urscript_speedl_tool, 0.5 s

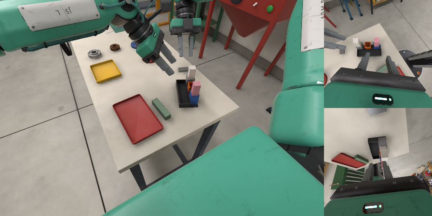R 96 340 550, 6 79 -60, 99 2 12, 28. L 29 301 418, 63 78 -5, -15 6 -99, 50. Camera 485, 0 78 62, 100 0 0

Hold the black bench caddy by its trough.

speedl(in_tool([0.057, -0.042, 0.072, 0.05, -0.25, 0.14]), a=5) # right
rq_move(191) # right
speedl(in_tool([0.007, -0.007, 0.118, 0.16, 0.23, -0.33]), a=5) # left
rq_move(140) # left
